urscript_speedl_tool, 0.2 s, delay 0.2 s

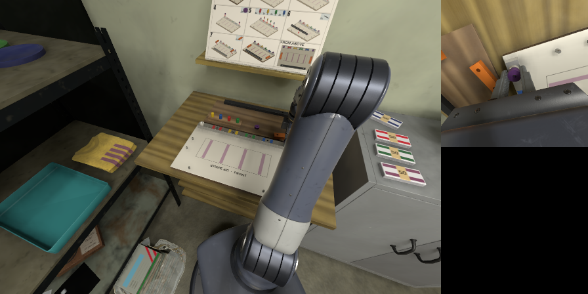R 285 545 497, 0 100 0, -35 0 -94, 24. Base. Camera 601, 0 76 65, 100 0 0

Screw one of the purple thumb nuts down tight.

speedl(in_tool([0.000, 0.000, 0.000, 0.01, 0.01, 1.98]), a=5)
rq_move(255)
set_base([0.000, 0.000, 0.00])
